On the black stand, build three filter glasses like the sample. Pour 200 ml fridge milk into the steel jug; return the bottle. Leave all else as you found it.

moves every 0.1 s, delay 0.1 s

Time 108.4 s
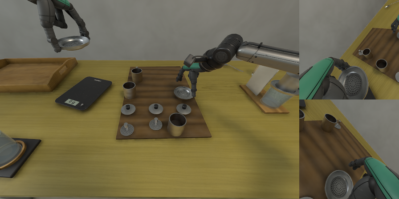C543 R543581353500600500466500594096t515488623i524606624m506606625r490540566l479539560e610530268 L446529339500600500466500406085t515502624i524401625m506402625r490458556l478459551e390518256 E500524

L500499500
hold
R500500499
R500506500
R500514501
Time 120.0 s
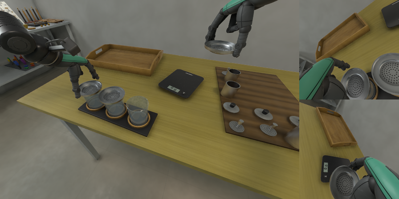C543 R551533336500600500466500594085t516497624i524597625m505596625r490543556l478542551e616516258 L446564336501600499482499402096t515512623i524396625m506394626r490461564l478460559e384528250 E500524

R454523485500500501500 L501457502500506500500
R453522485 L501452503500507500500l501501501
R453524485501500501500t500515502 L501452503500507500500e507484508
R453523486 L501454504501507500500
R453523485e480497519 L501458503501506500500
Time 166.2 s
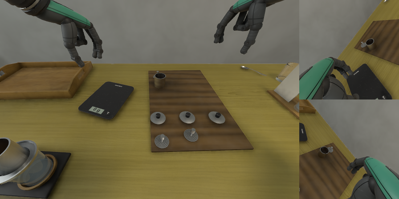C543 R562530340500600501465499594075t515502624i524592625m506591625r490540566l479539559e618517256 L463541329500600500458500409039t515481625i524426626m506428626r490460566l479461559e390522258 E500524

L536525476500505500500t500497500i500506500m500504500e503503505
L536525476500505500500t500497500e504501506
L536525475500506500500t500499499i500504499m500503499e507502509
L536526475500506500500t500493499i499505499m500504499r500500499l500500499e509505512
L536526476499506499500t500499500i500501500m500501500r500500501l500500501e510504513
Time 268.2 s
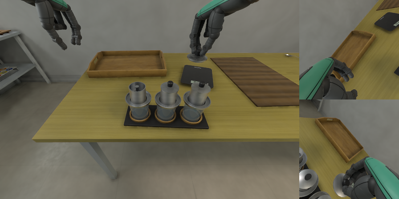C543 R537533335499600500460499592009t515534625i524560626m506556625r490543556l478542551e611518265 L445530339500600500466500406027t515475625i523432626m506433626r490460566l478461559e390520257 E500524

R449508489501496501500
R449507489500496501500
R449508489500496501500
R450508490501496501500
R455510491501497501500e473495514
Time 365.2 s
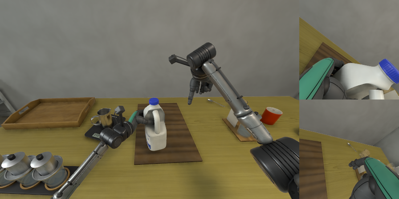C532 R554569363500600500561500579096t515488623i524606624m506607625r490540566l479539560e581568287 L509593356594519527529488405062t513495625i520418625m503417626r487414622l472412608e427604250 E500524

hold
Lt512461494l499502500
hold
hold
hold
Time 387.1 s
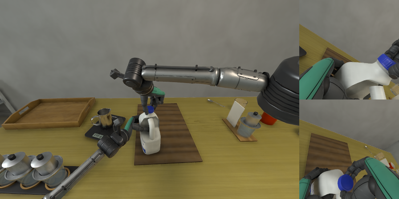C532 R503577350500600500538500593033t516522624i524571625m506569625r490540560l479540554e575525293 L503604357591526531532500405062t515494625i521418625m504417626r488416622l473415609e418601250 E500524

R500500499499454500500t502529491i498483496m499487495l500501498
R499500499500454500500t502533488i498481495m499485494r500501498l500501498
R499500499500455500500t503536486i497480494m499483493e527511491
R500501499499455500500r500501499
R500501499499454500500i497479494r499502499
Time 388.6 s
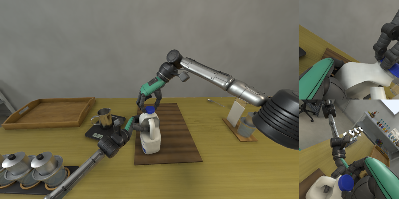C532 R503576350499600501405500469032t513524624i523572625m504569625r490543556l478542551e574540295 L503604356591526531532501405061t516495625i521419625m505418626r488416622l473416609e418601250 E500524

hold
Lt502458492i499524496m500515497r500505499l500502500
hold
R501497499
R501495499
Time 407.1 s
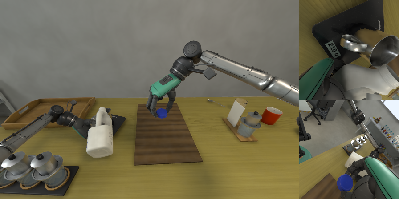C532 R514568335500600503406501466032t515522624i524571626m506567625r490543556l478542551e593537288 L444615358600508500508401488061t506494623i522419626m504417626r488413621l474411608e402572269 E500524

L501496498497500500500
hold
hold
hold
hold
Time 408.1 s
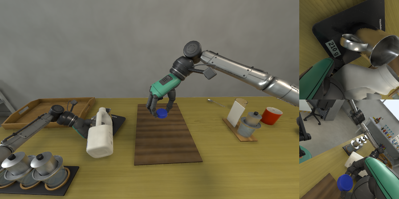C532 R514568335500600503406501466032t515522624i524571626m506567625r490543556l478542551e593537288 L444614357600508500508401489061t507494623i522419626m504417626r488413621l474411608e402572270 E500524

hold
L501496498
L501495498497500500500
hold
L500496498497500499500
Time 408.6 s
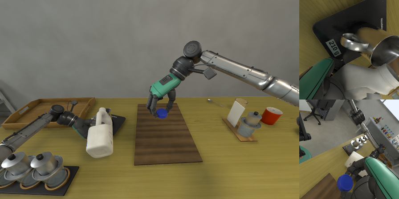C532 R514568335500600503406501466032t515522624i524571626m506567625r490543556l478542551e593537288 L444614357600508500508401491061t507494623i522419626m504417626r488413621l474411608e402571270 E500524

hold
hold
hold
hold
hold
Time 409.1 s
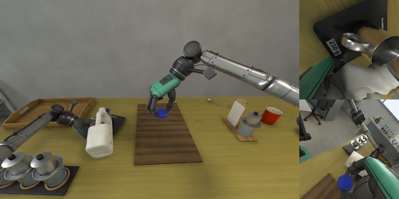C532 R514568335500600503406501466032t515522624i524571626m506567625r490543556l478542551e593537288 L444614357600507500507401492061t507494623i522419626m504417626r488413621l474411608e403571270 E500524

L501496499497500500500
hold
hold
L500496498497500499500
L500495498496500499500
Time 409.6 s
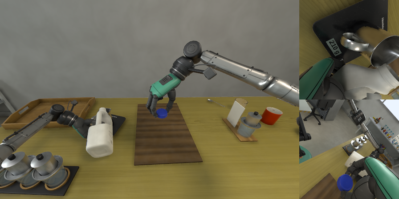C532 R514568335500600503406501466032t515522624i524571626m506567625r490543556l478542551e593537288 L444614357600507500507401493061t507494623i522419626m504416626r488413621l474411608e403571271 E500524

hold
L501496498497500500500
L501496498
hold
hold
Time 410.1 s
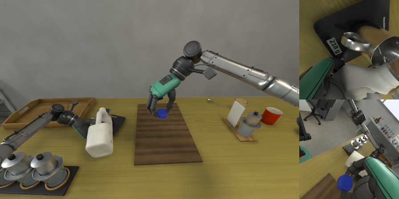C532 R514568335500600503406501466032t515522624i524571626m506567625r490543556l478542551e593537288 L444614357600507500507400495061t507494623i522419626m504417626r488413621l474411608e403571271 E500524

hold
hold
L500496498497500499500
hold
hold
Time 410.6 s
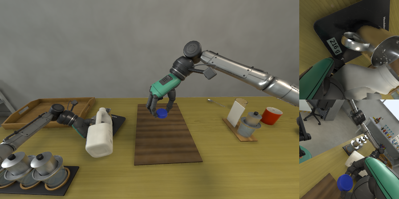C532 R514568335500600503406501466032t515522624i524571626m506567625r490543556l478542551e593537288 L444613357600506500506400496061t507494623i522419626m504417626r488413621l474411608e403571271 E500524

L501496499497500500500
hold
L501495498497500499500
L501496498496500499500
hold
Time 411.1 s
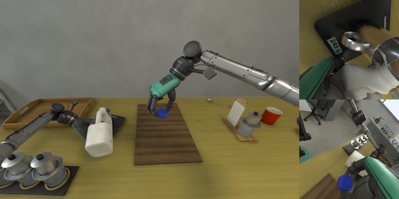C532 R514568335500600503406501466032t515522624i524571626m506567625r490543556l478542551e593537288 L444613357600505500505400497061t507494624i522419626m504417626r488413621l474411608e404571272 E500524

hold
hold
hold
hold
hold
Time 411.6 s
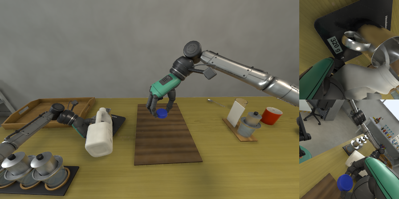C532 R514568335500600503406501466032t515522624i524571626m506567625r490543556l478542551e593537288 L444613357600505500505400498061t507494623i522419626m504417626r488413621l474411608e404571272 E500524

hold
L500497498499500500500
hold
hold
hold
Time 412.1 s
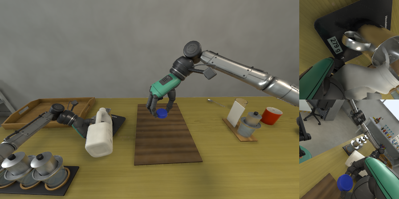C532 R514568335500600503406501466032t515522624i524571626m506567625r490543556l478542551e593537288 L444613357600506500506400498061t507494624i522419626m504417626r488413621l474411608e404571271 E500524

hold
hold
hold
hold
hold
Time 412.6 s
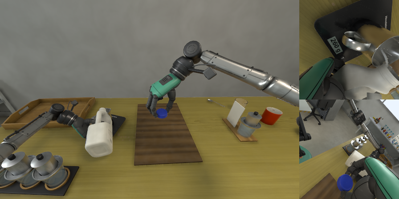C532 R514568335500600503406501466032t515522624i524571626m506567625r490543556l478542551e593537288 L444613357600506500506400498061t507494624i522419626m504417626r488413621l474411608e404571271 E500524

hold
hold
L500498500501500501500
L500499500504500501500
L500500501506500502500
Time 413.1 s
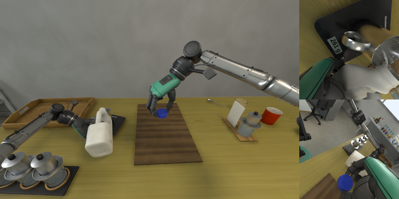C532 R514568335500600503406501466032t515522624i524571626m506567625r490543556l478542551e593537288 L444614357600507500507400495061t507494624i522419626m504417626r488413621l474411608e403571271 E500524

L500500501506500502500
L499500501506500502500
L499500501505499502500
hold
hold
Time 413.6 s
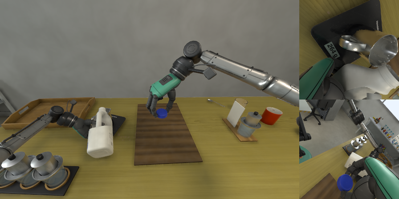C532 R514568335500600503406501466032t515522624i524571626m506567625r490543556l478542551e593537288 L443616358599510501510402481061t507494623i522419626m504417626r488413621l474411608e401573268 E500524

hold
hold
hold
L500496499499500500500
L500496500501500500500
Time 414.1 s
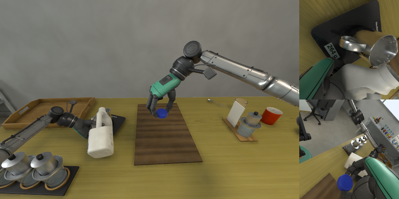C532 R514568335500600503406501466032t515522624i524571626m506567625r490543556l478542551e593537288 L443616358599510501510402481061t507494623i522419626m504417626r488413621l474411608e401573268 E500524

hold
hold
hold
L500493498500500501500e495495497
L500489497504500502500e490495492
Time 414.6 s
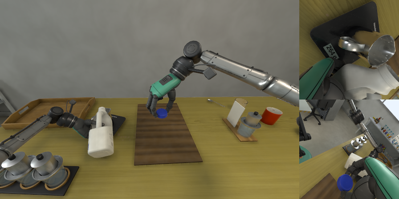C532 R514568335500600503406501466032t515522624i524571626m506567625r490543556l478542551e593537288 L443615359599511502511403478061t506494623i522419626m504417626r488413621l474411608e400572267 E500524

L500482495507500503500e486495486
L502477493508500503500e485494483
L502476493510500503500e484492482
L502479493511500503500
L502483493511500504500
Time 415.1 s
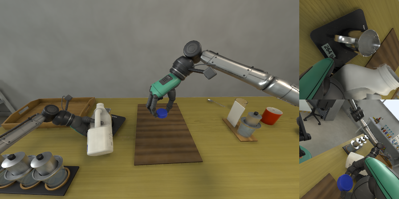C532 R514568335500600503406501466032t515522624i524571626m506567625r490543556l478542551e593537288 L444607357599516504517410460061t506494623i522419626m504417626r488413621l474410608e392570258 E500524

L502485494511500504500
L502487495512500503500
L504488495512500503500
L512489496511500503500
L520488498510500503500
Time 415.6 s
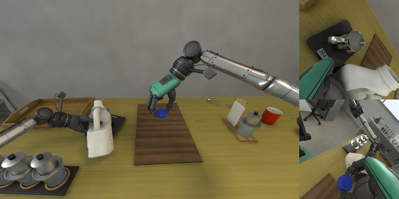C532 R514568335500600503406501466032t515522624i524571626m506567625r490543556l478542551e593537288 L445602354597522509522423440061t505494623i521420626m504417626r488412621l474410608e387568251 E500524

L528490499509500503500t513457492m500518496r499505500l499507502
L532492499508500503500
L534492500508500503500
L534492500509500503500
L533492500509500503500
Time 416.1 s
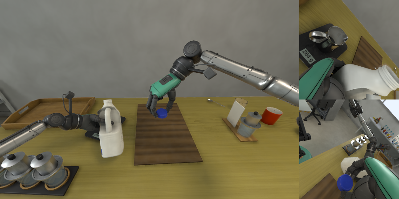C532 R514568335500600503406501466032t515522624i524571626m506567625r490543556l478542551e593537288 L462598355596526514527441424061t505494623i521420626m504417626r488412621l473410608e388570251 E500524

L533493500509500503500
L533492500509499503500
L533492500509499503500
L533492500509500503500
L533493499509500503500
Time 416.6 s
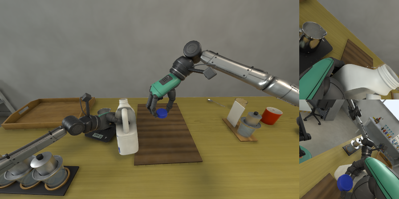C532 R514568335500600503406501466032t515522624i524571626m506567625r490543556l478542551e593537288 L479596356594528520530460414061t506494623i521420626m504417626r488413621l473411608e394576255 E500524

L533493499509500503500
L533492500509500503500
L531492500509500503500
L527494499508499502500
L520495499505499501500
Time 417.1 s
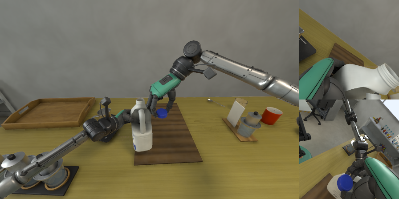C532 R513568335500600503406501466032t515522624i523571626m506567625r490543556l478542551e593537288 L496594357592529525532479407061t506495623i521420626m503417626r488413622l472411608e405587258 E500524

L514495499503500501500r500505500l501504501
L507495498
hold
L499497498500500500500
hold
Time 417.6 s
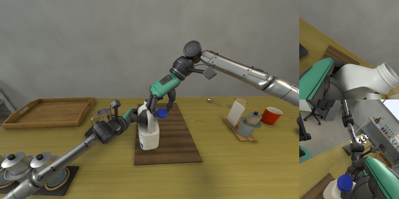C532 R513568335500600503406501466032t515522624i524571626m506567625r490543556l478542551e593537288 L502593357592529527532485407061t507495623i521420626m503417626r488413622l473411608e409590259 E500524

hold
hold
hold
hold
Lt510457492
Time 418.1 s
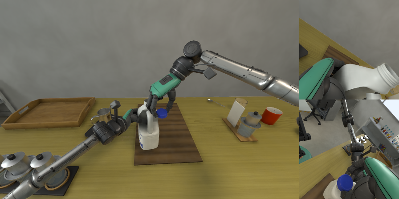C532 R514568335500600503406501466032t515522624i524571626m506567625r490543556l478542551e593537288 L501594357592529527532486406061t507495623i521420626m503417626r488413622l473411608e409590259 E500524

L500496499
hold
hold
hold
hold
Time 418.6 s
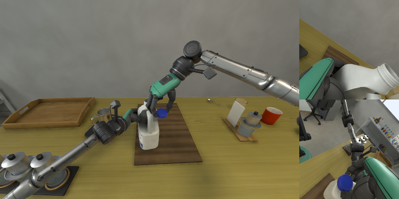C532 R514568335500600503406501466032t515522624i524571626m506567625r490543556l478542551e593537288 L502593357592529527532486406061t506495623i521420626m503417626r488413622l473411608e409590259 E500524

hold
hold
hold
hold
hold
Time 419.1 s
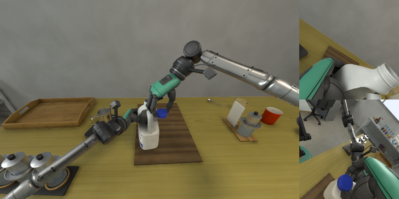C532 R514568335500600503406501466032t515522624i523571626m506567625r490543556l478542551e593537288 L502593357592529527532486406061t506495623i521420626m503417626r488413622l473411608e409590259 E500524

Lt509457492r501505500l501504501
hold
hold
hold
hold
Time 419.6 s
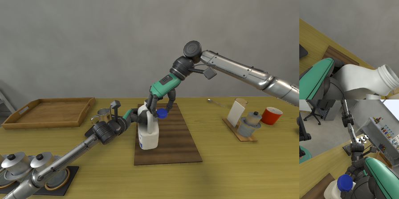C532 R514568335500600503406501466032t515522624i524571626m506567625r490543556l478542551e593537288 L502593357592529527532486406061t505495623i521420626m503417626r488413622l474411608e409590259 E500524

hold
hold
Lt511457492l499504501
hold
hold
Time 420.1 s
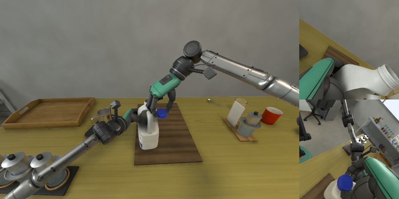C532 R514568335500600503406501466032t515522624i524571626m506567625r490543556l478542551e593537288 L502593357592529527532486406061t505495623i521420626m503417626r488413622l474411608e409590259 E500524

hold
hold
hold
hold
hold
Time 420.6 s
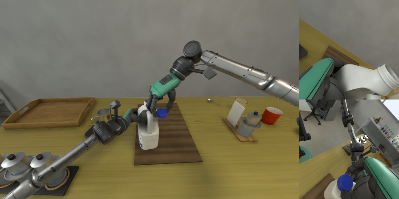C532 R514568335500600503406501466032t515522624i524571626m506567625r490543556l478542551e593537288 L502593357592529527532486406061t505495623i521420626m503417626r488413622l473411608e409590259 E500524

hold
hold
hold
Lt512457492r500505500l499504501
hold
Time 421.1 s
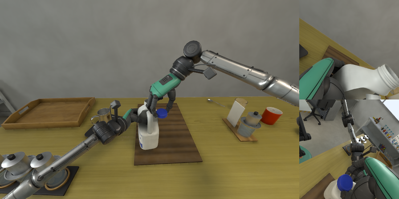C532 R514568335500600503406501466032t515522624i524571626m506567625r490543556l478542551e593537288 L502593357592529527532486406061t505495623i521420626m503417626r488413622l473411608e409590259 E500524

hold
hold
hold
hold
hold
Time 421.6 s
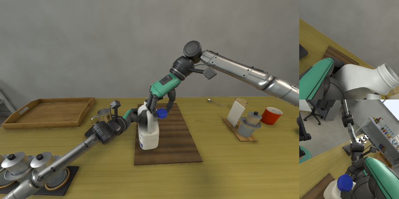C532 R514568335500600503406501466032t515522624i524571626m506567625r490543556l478542551e593537288 L502593357592529527532486406061t506495623i521420626m503417626r488413622l473411608e409590259 E500524

hold
hold
hold
hold
hold
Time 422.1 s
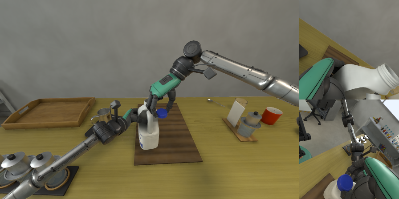C532 R514568335500600503406501466032t515522624i524571626m506567625r490543556l478542551e593537288 L502593357592529527532486406061t506495623i521420626m503417626r488413622l473411608e409590259 E500524

hold
hold
hold
hold
hold
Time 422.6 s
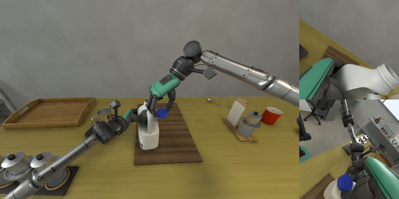C532 R514568335500600503406501466032t515522624i524571626m506567625r490543556l478542551e593537288 L502593357592529527532486406061t506495623i521420626m503417626r488413622l473411608e409590259 E500524

hold
hold
hold
hold
hold
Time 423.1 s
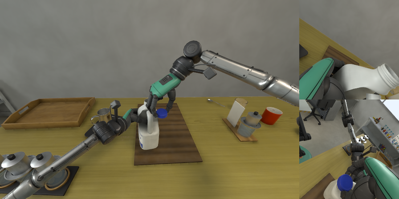C532 R514568335500600503406501466032t515522624i524571626m506567625r490543556l478542551e593537288 L502593357592529527532486406061t506495623i521420626m503417626r488413622l473411608e409590259 E500524

hold
hold
hold
hold
hold
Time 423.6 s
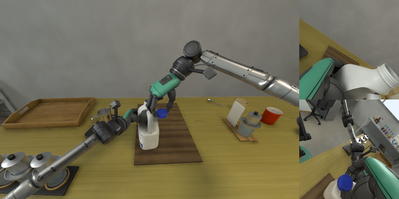C532 R514568335500600503406501466032t515522624i524571626m506567625r490543556l478542551e593537288 L502593357592529527532486406061t506495623i521420626m503417626r488413622l473411608e409590259 E500524

hold
hold
hold
hold
Rt501528491i499483495m500491497
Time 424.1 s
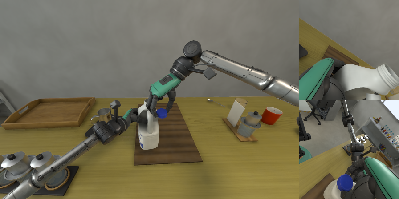C532 R514568335500600503406501466032t515522624i524571626m506567625r490543556l478542551e593537288 L502593357592529527532486406061t506495623i521420626m503417626r488413622l473411608e409590259 E500524

hold
hold
Rt504527492m500490497 Ll499503501
hold
Rt507526492
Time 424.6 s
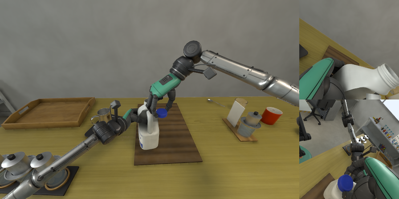C532 R514568335500600503406501466031t511523624i526570626m506568626r490543556l478542551e593537288 L502593357592529527532486406061t506495623i521420626m503417626r488413622l473411608e409590259 E500524

hold
hold
hold
Rt506527492
hold
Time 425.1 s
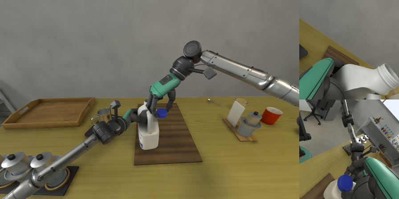C532 R514568335500600503406501466032t513523624i526571626m506568626r490543556l478542551e593537288 L502593357592529527532486406061t506495623i521420626m503417626r488413622l473411609e409590259 E500524

hold
hold
hold
hold
Lt510456492m501517497l499502501
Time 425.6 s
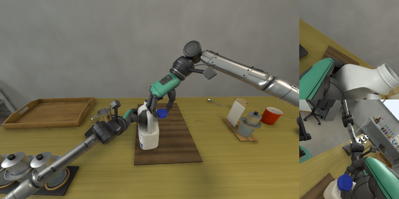C532 R514568335500600503406501466032t514523624i526571626m506567626r490543556l478542551e593537288 L502593357592529527532486406061t506495623i521420626m503417626r488413622l473411609e409590259 E500524

hold
Rt506527492i496483496
hold
Lr499505500l500502501
L497497498
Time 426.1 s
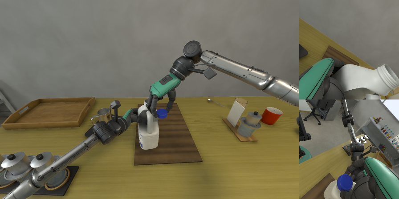C532 R514568335500600503406501466032t517523624i525572626m506567626r490543556l478542551e593537288 L502593357592529527532486406061t505495623i521420626m504417626r488413622l472410609e409590259 E500524

L491497498497500500500
Rt502526492i497482495m500491497 L484498498494500499500t512457492l500501500e485488499
L478498498492500498500e480483498
L473500497490500497500e477479497
L470499498489500497500e476476496
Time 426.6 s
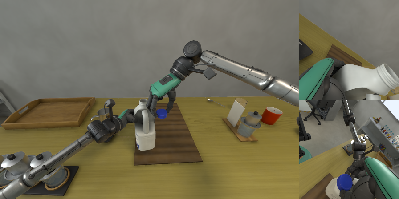C532 R514568335500600503406501466032t517523624i524572626m506567626r490543556l478542551e593537288 L494594356592529525532478408061t506495623i521420626m504417626r487413622l472408608e401584257 E500524

L468499498488500497500e477475496
Rt501526492 L468499498488500497500e479475495
L468500498488501497500t509456492l501500500e481477495
L468499498488501497500e484479494
L468501497488500497500e486483493
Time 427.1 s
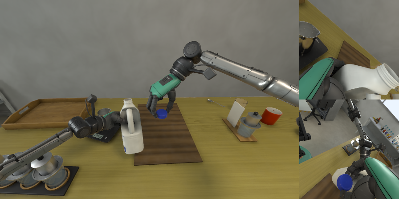C532 R514568335499600503406501466032t517523624i524572626m506567626r490543556l478542551e593537288 L479596356594528520530461413061t506495623i521420626m504417627r487413622l472408608e393575255 E500524

L468499498488500496500e489486493
L469500497487500496500t514457493m500518496r500505500l500501500e491489494
L469499498487500496500e493490494
Rt501526492i498482495 L469501497487500497500e494493495
L469500497487500497500t515457493l500502501e496494496
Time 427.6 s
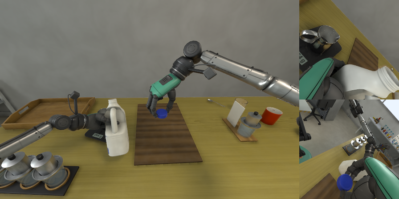C532 R514568335500600503406501466032t516523624i524572626m506567626r490543556l478542551e593537288 L461598355596526514527441424061t503494623i521420626m504416627r488412622l474406607e386567251 E500524

L469501497487500496500e497495498
L469500498488500496500e498495500
L475502499487501496500e501499504
L485503501486501496500l499501500e504501508
L494504502485500496500t516457493e507502512
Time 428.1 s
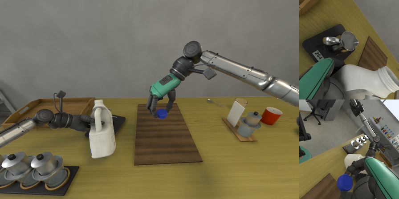C532 R514568335500600503406501466032t514523624i525571626m506567626r490543556l478542551e594537288 L446600354597523510524427435061t503494623i522420626m504416627r488411622l474406607e386566250 E500524

L498505502485500496500e508503513
L499504502486500496500t516457492l499503501e509503514
L499506502485500497500e510503513
L499504502486500497500e510502512
L500503501489500497500e508501511
